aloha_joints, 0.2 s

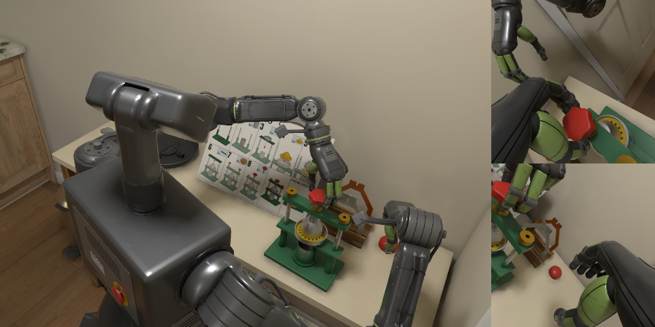R joints 38 36 -3 116 58 -96 -6, 499 -251 275, 21 5 -98, 80 56 20, 62, tips 15 8 124, 21 85 125, 4 85 125, -13 86 122, -28 88 109. L joints 87 14 -74 74 108 -77 -44, 486 -57 267, 0 0 -100, 21 98 0, 46, tips 15 -16 124, 24 -77 125, 6 -77 125, -10 -42 56, -22 -42 51. Torso joints 466. Base. Camera -222 -473 977, 56 55 -62, 73 -68 7
[1.523, 0.242, -1.289, 1.284, 1.891, -1.336, -0.762, 0.48, 0.015, -0.016, 0.124, 0.024, -0.077, 0.125, 0.006, -0.077, 0.125, -0.010, -0.042, 0.056, -0.022, -0.042, 0.051, 0.669, 0.626, -0.044, 2.021, 1.007, -1.672, -0.109, 0.64, 0.015, 0.008, 0.124, 0.021, 0.085, 0.125, 0.004, 0.085, 0.125, -0.013, 0.086, 0.122, -0.028, 0.088, 0.109, 0.466, 0.000, 0.000, 0.000]

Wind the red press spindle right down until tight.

[1.523, 0.239, -1.287, 1.277, 1.896, -1.345, -0.777, 0.32, 0.015, -0.035, 0.120, 0.023, -0.067, 0.124, 0.006, -0.068, 0.122, -0.010, -0.042, 0.056, -0.021, -0.041, 0.051, 0.669, 0.625, -0.044, 2.023, 1.007, -1.673, -0.108, 0.65, 0.015, 0.008, 0.124, 0.021, 0.085, 0.125, 0.004, 0.085, 0.125, -0.013, 0.085, 0.122, -0.028, 0.088, 0.109, 0.466, 0.000, 0.000, 0.000]
